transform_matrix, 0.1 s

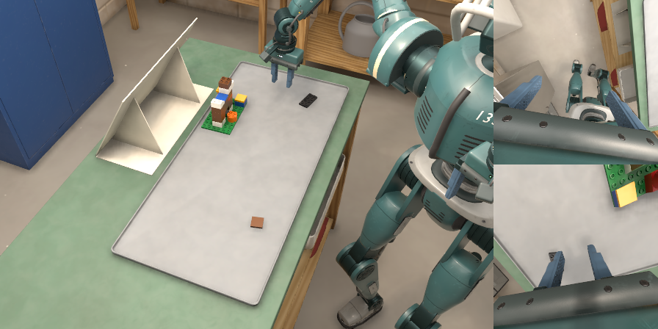R 116 -581 106, 1 0 -100, 42 -91 0, 40. L 296 192 404, 0 0 -100, 0 -100 0, 110. Base. Camera 908 391 1089, -38 -56 -74, -83 56 0
right matrix: 0.905 0.425 0.007 0.116 0.425 -0.905 0.000 -0.581 0.006 0.003 -1.000 0.106; gripper: 0.040
left matrix: 1.000 0.001 0.000 0.296 0.001 -1.000 0.000 0.192 0.000 0.000 -1.000 0.404; gripper: 0.110
base: 0.000 0.000 0.000

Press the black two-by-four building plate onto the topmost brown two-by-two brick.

right matrix: 0.924 0.382 -0.001 0.074 0.382 -0.924 0.005 -0.563 0.001 -0.004 -1.000 0.084
left matrix: 1.000 0.001 0.001 0.296 0.001 -1.000 0.000 0.192 0.001 0.000 -1.000 0.404
